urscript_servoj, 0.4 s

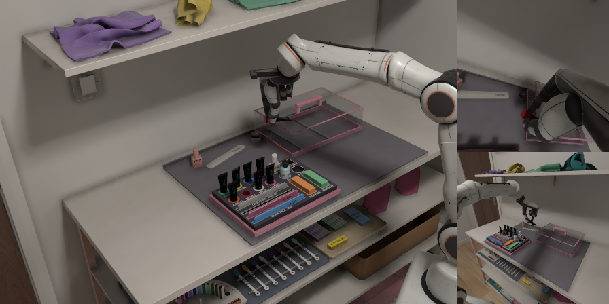R joints 12 11 83 -42 64 27, 688 -186 177, 4 0 -100, 69 -73 2, 4, tips 22 48 176, 22 83 178, 10 64 89, -14 60 80, -31 59 72. Torso joints 297. Base. Camera 47 1097 931, 45 -72 -52, -86 -51 -5
servoj([0.2016, 0.2006, 1.4424, -0.7308, 1.1193, 0.4675])
rq_move(247)
set_thumb([0.022, 0.048, 0.176])
set_index([0.022, 0.083, 0.178])
set_middle([0.010, 0.064, 0.089])
set_ring([-0.014, 0.060, 0.080])
set_little([-0.031, 0.059, 0.072])
set_torso([0.297])
set_base([0.000, 0.000, 0.0000])

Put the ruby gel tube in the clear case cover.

servoj([0.2179, 0.3090, 1.3576, -1.0735, 1.4788, 0.8897])
rq_move(255)
set_thumb([0.023, 0.068, 0.170])
set_index([0.026, 0.064, 0.171])
set_ring([-0.014, 0.060, 0.079])
set_little([-0.030, 0.059, 0.072])
set_base([0.000, 0.000, 0.0001])
